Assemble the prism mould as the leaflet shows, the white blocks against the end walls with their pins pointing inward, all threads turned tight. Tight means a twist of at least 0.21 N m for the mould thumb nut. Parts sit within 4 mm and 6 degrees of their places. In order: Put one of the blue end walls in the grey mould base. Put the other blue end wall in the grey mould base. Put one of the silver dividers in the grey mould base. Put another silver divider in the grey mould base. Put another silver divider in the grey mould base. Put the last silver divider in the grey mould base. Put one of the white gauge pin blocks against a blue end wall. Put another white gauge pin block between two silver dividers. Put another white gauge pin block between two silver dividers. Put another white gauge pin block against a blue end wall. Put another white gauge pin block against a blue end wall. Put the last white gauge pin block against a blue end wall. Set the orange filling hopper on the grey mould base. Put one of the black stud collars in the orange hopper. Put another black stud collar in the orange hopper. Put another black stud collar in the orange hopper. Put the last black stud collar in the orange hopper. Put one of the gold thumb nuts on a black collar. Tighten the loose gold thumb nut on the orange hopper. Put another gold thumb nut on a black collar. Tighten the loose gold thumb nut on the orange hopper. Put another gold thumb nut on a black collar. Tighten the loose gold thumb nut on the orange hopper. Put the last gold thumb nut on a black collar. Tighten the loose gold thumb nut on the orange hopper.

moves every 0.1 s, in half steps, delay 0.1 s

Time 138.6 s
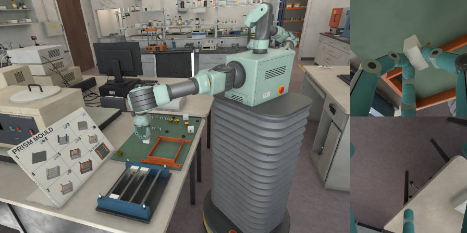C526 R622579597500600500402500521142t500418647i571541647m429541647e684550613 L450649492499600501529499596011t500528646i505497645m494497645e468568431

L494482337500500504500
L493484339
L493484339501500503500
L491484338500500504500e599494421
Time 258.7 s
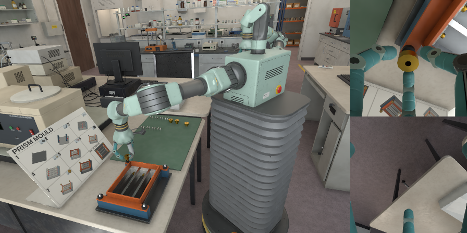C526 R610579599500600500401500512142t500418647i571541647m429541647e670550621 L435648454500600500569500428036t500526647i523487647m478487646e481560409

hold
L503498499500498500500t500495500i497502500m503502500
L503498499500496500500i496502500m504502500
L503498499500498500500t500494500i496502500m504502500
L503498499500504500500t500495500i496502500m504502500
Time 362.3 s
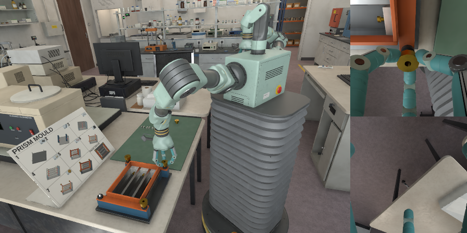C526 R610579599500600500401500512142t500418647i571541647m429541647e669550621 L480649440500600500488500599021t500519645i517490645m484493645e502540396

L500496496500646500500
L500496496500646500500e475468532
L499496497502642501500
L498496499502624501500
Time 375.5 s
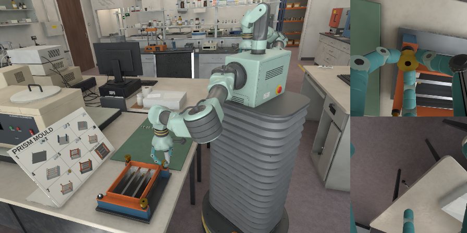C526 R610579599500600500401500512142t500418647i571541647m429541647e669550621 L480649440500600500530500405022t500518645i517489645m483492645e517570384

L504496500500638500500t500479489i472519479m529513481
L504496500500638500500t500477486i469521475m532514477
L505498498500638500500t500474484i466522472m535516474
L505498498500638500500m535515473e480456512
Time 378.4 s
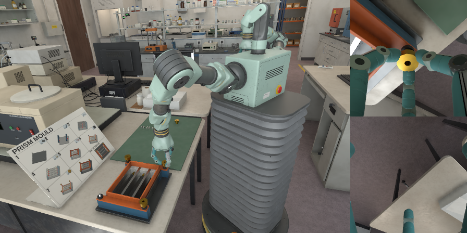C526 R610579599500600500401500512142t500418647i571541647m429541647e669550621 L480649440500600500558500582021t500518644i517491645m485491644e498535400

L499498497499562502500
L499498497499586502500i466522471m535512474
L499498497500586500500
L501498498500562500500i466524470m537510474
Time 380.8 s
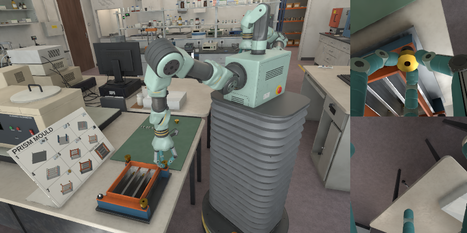C526 R610579599500600500401500512142t500418647i571541647m429541647e669550621 L480649440500600500597500477021t500518644i514486645m482496644e491528410

L502498501500536500500
hold
Lt499475485i475538469m541495475
L502498501502506501500
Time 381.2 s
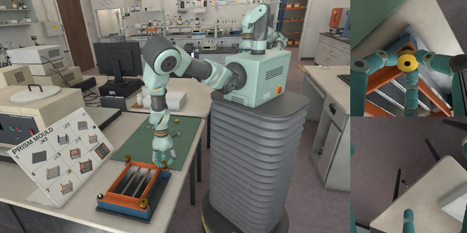C526 R610579599500600500401500512142t500418647i571541647m429541647e669550621 L480649440500600500591499458021t500518644i514485645m482496644e490527412

hold
Lt499475485i476539469
Lt499475485m541495476
Lt499484492i478527480m529501485
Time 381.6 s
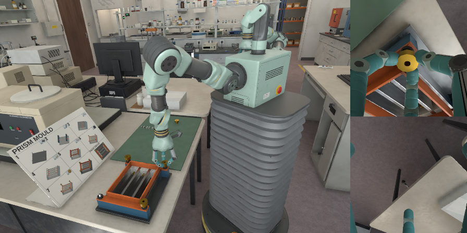C526 R610579599500600500401500512142t500418647i571541647m429541647e669550621 L480649440500600500590500457021t500518644i514485645m482496644e490527412

Lt500497499i497505499m505499499
L502496501t500501500i501500500m499500500
Lt500502500i503499500m499498500
L503488499t500503500i504499500m498497500
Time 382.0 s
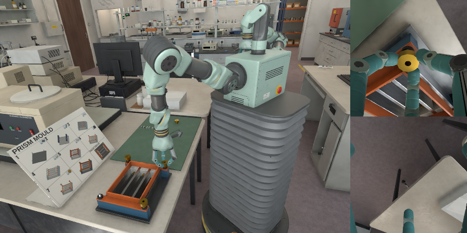C526 R610579599500600500401500512142t500418647i571541647m429541647e669550621 L480649440500600500590500456025t500520645i514484645m480498645e490526412

L503470499
L500454513500494500500t500502499i502499500m499497500
L498452548500474500500t500501500i502499500m499497500
L494464587500454500500t500503501i504501501m498495501
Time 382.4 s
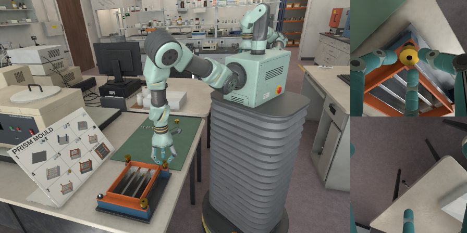C526 R610579599500600500401500512142t500418647i571541647m429541647e669550621 L480644441500600500591500458030t500523645i518483645m478494645e491522414

L491484614500440500500t500504501i505502501m498494501
L487498626500432500500t500504501i505502501m498495501
L486508632500430500500i503502501m499496501
L486510632500430500500i502501500
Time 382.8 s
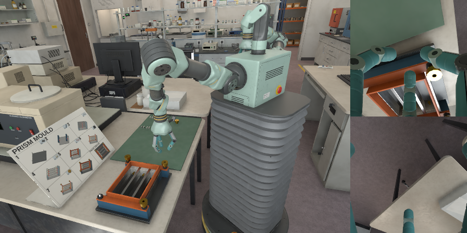C526 R610579599500600500401500512142t500418647i571541647m429541647e669550621 L478642461500600500600500492037t500527646i522485646m476488646e487529414

L486512628500432500500t500501501
L486510623500432500500i501500500
L489510618500432500500e457736548
L493508618502432501500e468726580
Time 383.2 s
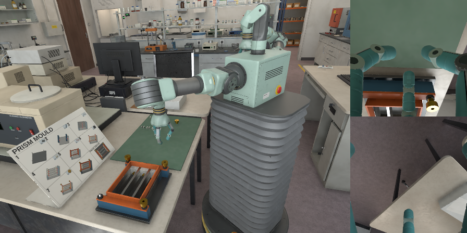C526 R610579599500600500401500512142t500418647i571541647m429541647e669550621 L475644484500600500595500533039t500528647i524486646m476487646e475557417

L497508624500432500500e468688614
L504510628500428500500
L512512630498424499500e472602643
L519512629499424502500e473562644
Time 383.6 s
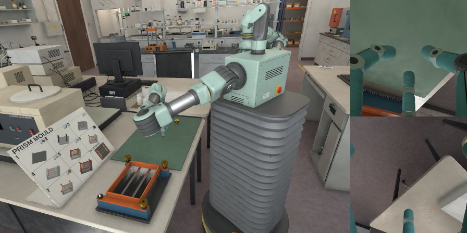C526 R610579599500600500401500512142t500418647i571541647m429541647e669550621 L474646506501600500572499569039t500528647i524486646m476487646e469592433

L525512627499422502500e476534643
L529512623499422502500e482520637
L535512619500420500500e491514632
L541512618500420500500e497510629
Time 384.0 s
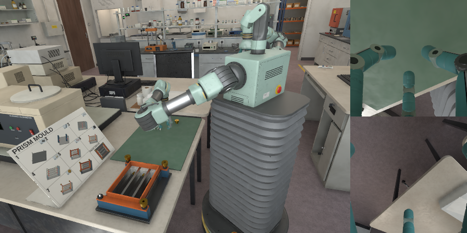C526 R610579599500600500401500512142t500418647i571541647m429541647e669550621 L478649528500600500533500595039t500528647i524486646m476487646e465601458

L544512615502420501500e505506626
L545512613502420501500e511502623
L544512610502420501500e516498618
L543512605500424500500e521496612
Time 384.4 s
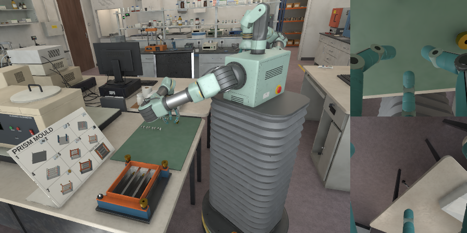C526 R610579599500600500401500512142t500418647i571541647m429541647e669550621 L485652549500600500485500599039t500528647i524486646m476487646e465602480

L539514594500430500500e522492601
L536512584500438500500e524492589
L528512564502452501500e522494567
L520512544502466501500e519500546
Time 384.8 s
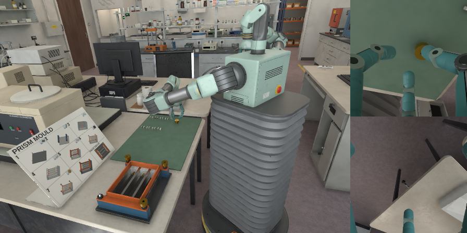C526 R610579599500600500401500512142t500418647i571541647m429541647e669550621 L492654566500600499446501584039t500528647i524486646m476487646e468601498

L510508523e510500523
hold
hold
hold
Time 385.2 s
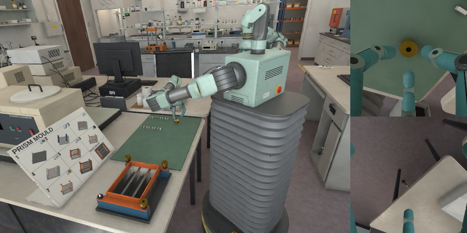C526 R611579599500600500401500512142t500418647i571541647m429541647e670550621 L494656570500600500437500578039t500528647i524486646m476487646e471600504

hold
hold
L499498497
L497498496
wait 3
L497514496501498498500
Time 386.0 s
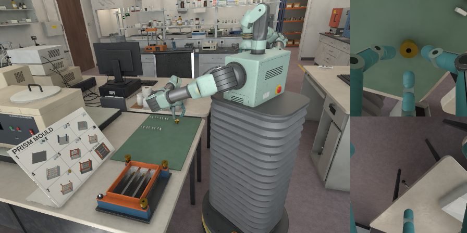C526 R610579599500600500401500512142t500418647i571541647m429541647e670550621 L493656570500600500437500578039t500528647i524486646m476487646e471600504

L496530495e500506496
L496542495e500504496
L497536496502498501500e498496499
L499522497e501498503
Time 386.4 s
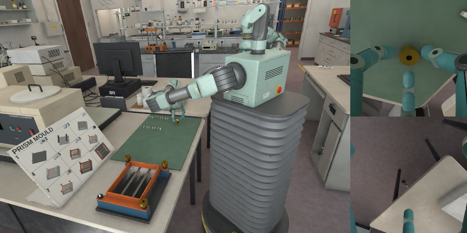C526 R610579599500600500401500512142t500418647i571541647m429541647e669550621 L493661570500600500437500578039t500528647i524486646m476487646e471601503

hold
hold
L501498498
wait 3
Lt500491500i493504500m507503500
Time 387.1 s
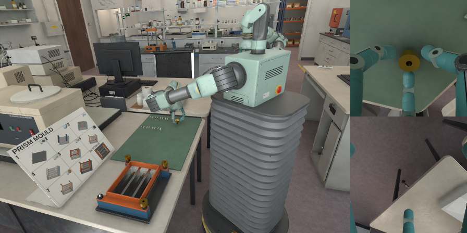C526 R610579599500600500401500512142t500418647i571541647m429541647e670550621 L493664570500600501436499577039t500528647i524486646m476487646e470601503

Lt500496499i496502499m503501499
Lt500486494i483510492m516509492
Lt500495500i496503500m503502500
Lt500501501i502499501m498499502
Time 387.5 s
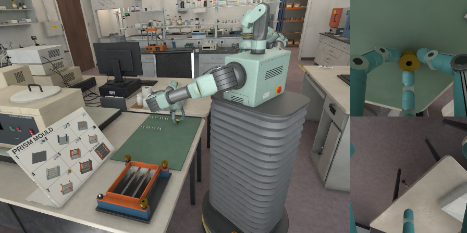C526 R610579599500600500401500512142t500418647i571541647m429541647e670550621 L493664570500600501436499577024t500520645i517490644m483490644e471601503

Lt500490496i487508494m512507495
Lt500478487i472516480m527516481
Lt500471482i465520472m534520472
L499492497t500473483i467519473
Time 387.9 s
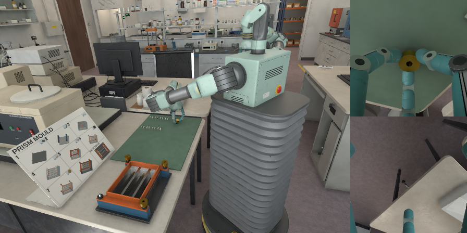C526 R610579599500600500401500512142t500418647i571541647m429541647e670550621 L493664570500600501436499577022t500519645i516490645m483490645e471601503

L500482496i468519474m532519474
L494472486500492500500
L487468469500478500500
L475468440500460500500
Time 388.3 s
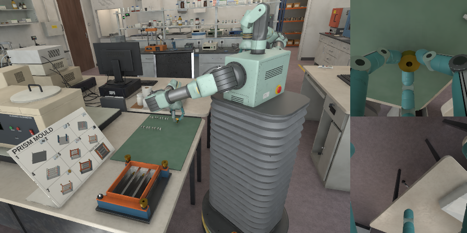C526 R610579599500600500401500512142t500418647i571541647m429541647e670550621 L492661569500600501435499576021t500519645i515490644m484490644e470600503

L463470414501444498500
L455474396501430498500
L450476387500424500500
L449478384498422499500
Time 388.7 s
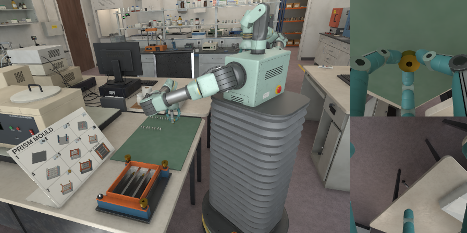C526 R610579599500600500401500512142t500418647i571541647m429541647e670550621 L486656555500600501413499549021t500519645i515490644m484490644e465599489

L449480384498422499500
L449480384498420499500i469520475m531520475
L449480384498420499500
L449480384498422499500
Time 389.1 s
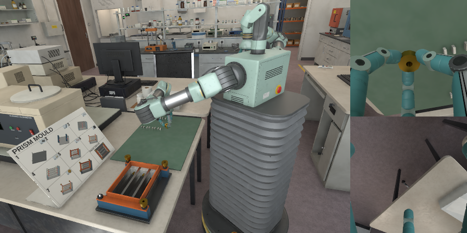C526 R610579599500600500401500512142t500418647i571541647m429541647e670550621 L477653535500600501400500503021t500519645i515490644m484490644e463598468

L449480384500422500500
L451480385500422500500
L451480385500422500500
L451480385498422499500
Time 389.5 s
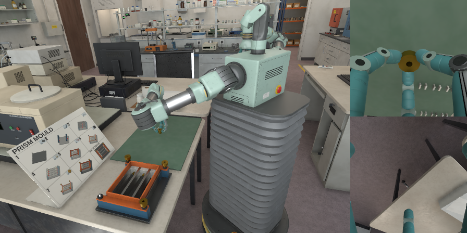C526 R610579599500600500401500512142t500418647i571541647m429541647e669550621 L468650514500600501410500456021t500519645i515490644m484490644e464593446

L449480384498422499500
L449478384498420499500
L450478387499420502500i470521475m531521475
L450478387499420502500
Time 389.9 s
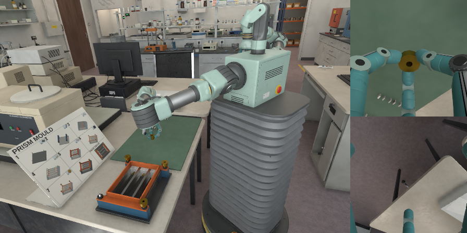C526 R610579599500600500401500512142t500418647i571541647m429541647e669550621 L459647494500600500441500420021t500519645i515490644m484490644e469582427

L451480385500422500500
L451478385500422500500
L451478385500422500500
L450478387500420500500
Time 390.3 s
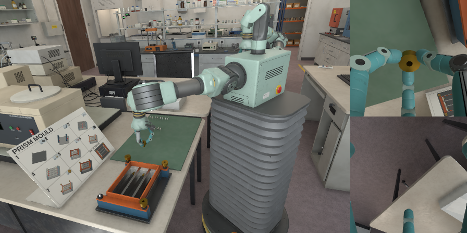C526 R610579599500600500401500512142t500418647i571541647m429541647e669550621 L450644474500600500484500401021t500519645i516491644m484490644e475560415

L450478387500420500500
L451478385500422500500
L451480385500422500500
L451480385499422502500
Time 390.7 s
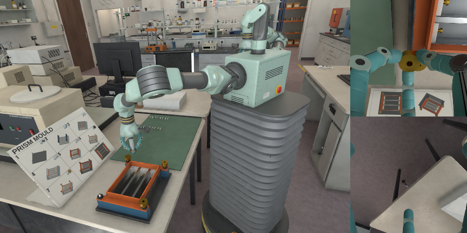C526 R610579599500600500401500512142t500418647i571541647m429541647e669550621 L441641454500600500532500405021t500519645i516491644m484490644e482546410

L451480385499422502500
L451478385499422502500
L451478385500422500500e511504488
L450480387500422500500
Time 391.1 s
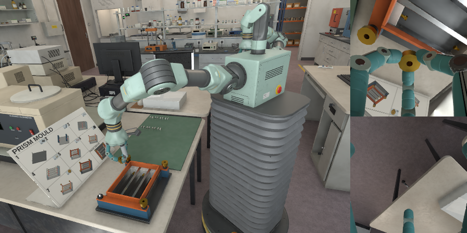C526 R610579599500600500401500512142t500418647i571541647m429541647e669550621 L432638434500600500572500431021t500519645i516491644m484490644e486542408

L452482388500422500500
L455488391500426500500
L456498397498428499500m530521475
L462512408497436501500
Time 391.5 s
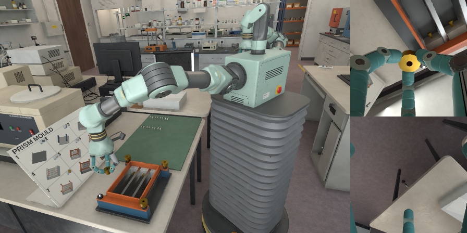C526 R610579599500600500401500512142t500418647i571541647m429541647e669550621 L424635414500600501596500471021t500519645i516491644m484490644e486544406

L467530420497446501500
L476542441499460502500
L487544464499476502500
L496534482499488502500
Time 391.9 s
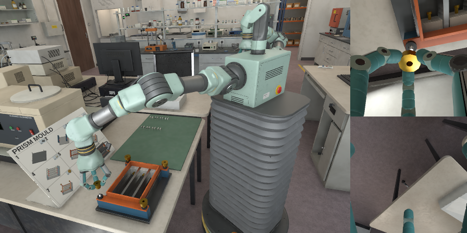C526 R610579599500600500401500512142t500418647i571541647m429541647e669550621 L418641401500600500600500502021t500519645i516491644m484490644e482552409

hold
hold
hold
hold
Lm529522475
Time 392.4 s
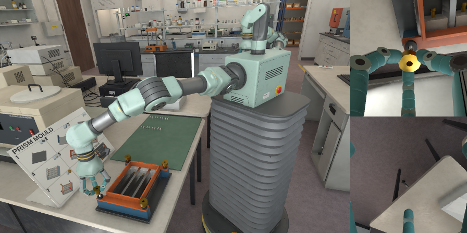C526 R610579599500600500401500512142t500418647i571541647m429541647e669550621 L417645400500600500600500505021t500519645i516491644m484490644e481556410

L504496502
L505496503
hold
hold
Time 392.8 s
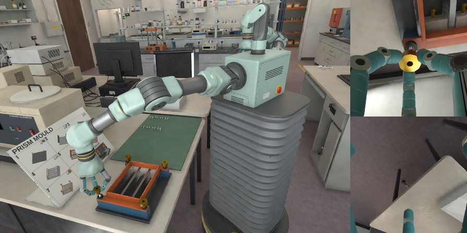C526 R610579599500600500401500512142t500418647i571541647m429541647e669550621 L417645400500600500600500505021t500520645i515491644m483491644e481555409

hold
L505504498
L507512499501500498500
L507516499
L505514498
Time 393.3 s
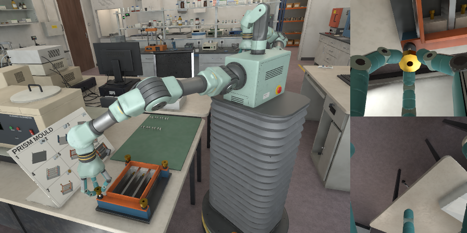C526 R610579599500600500401500512142t500418647i571541647m429541647e669550621 L418646400500600500600500505021t500520645i515491644m483491644e481556409

hold
L503502499
hold
hold
L503500499501534503500
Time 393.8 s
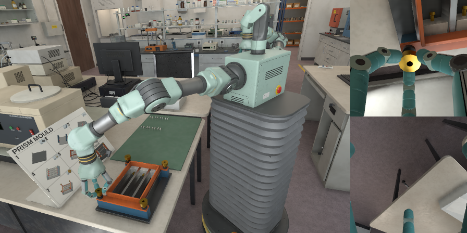C526 R610579599500600500401500512142t500418647i571541647m429541647e669550621 L418648400501600500600499505021t500520645i515491644m484491644e480557410

L503500499501570503500
L503500499499608502500
L503500499500630500500
L503500499500642500500
